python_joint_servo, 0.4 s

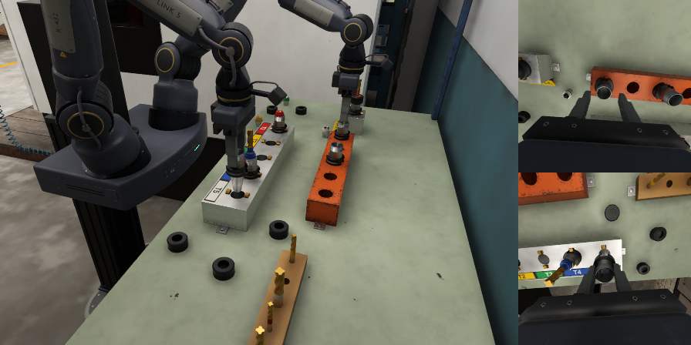R joints -37 19 -29 110 -12 57 15, 403 -176 1008, 0 0 -100, 1 -100 0, 32. L joints -11 45 -8 68 -15 70 12, 586 191 984, 0 0 -100, 3 -100 0, 51. Torso joints 527. Base. Camera 648 -771 1369, -26 81 -53, 95 32 1
right.servo_j([-0.641, 0.334, -0.508, 1.914, -0.216, 1.000, 0.270])
right.gripper.move(0.032)
left.servo_j([-0.183, 0.786, -0.144, 1.185, -0.266, 1.214, 0.205])
left.gripper.move(0.051)
torso.move(0.527)
base.move(0.000, 0.000, 0.000)

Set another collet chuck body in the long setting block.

right.servo_j([-0.605, 0.386, -0.500, 1.951, -0.205, 0.909, 0.241])
right.gripper.move(0.000)
left.servo_j([-0.168, 0.813, -0.145, 1.213, -0.269, 1.158, 0.202])
